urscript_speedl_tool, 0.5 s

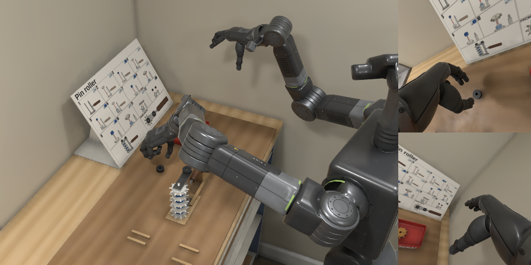R 99 769 1323, -30 92 24, -72 -38 57, 96, tips 15 -12 123, 21 106 124, 4 106 125, -13 107 122, -28 104 102. L -120 1015 1103, 0 100 0, 100 0 -5, 40, tips 15 -19 124, 24 -74 126, 6 -74 125, -10 -40 66, -21 -39 59. Base. Camera 1100, 1 64 77, 100 -1 0

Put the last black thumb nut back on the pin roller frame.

speedl(in_tool([0.000, 0.000, 0.000, 0.00, 0.00, 0.00]), a=5) # right
rq_move(0) # right
set_thumb([0.000, 0.000, 0.000]) # right
set_index([0.000, 0.000, 0.000]) # right
set_middle([0.000, 0.000, 0.000]) # right
set_ring([0.000, 0.000, 0.000]) # right
set_little([0.000, 0.000, 0.000]) # right
speedl(in_tool([0.000, -0.001, 0.038, 0.01, 0.00, -0.21]), a=5) # left
rq_move(148) # left
set_thumb([0.000, 0.000, 0.000]) # left
set_index([0.000, 0.000, 0.000]) # left
set_middle([0.000, 0.000, 0.000]) # left
set_ring([0.000, 0.000, 0.000]) # left
set_little([0.000, 0.000, 0.000]) # left
set_base([0.000, 0.000, 0.000])
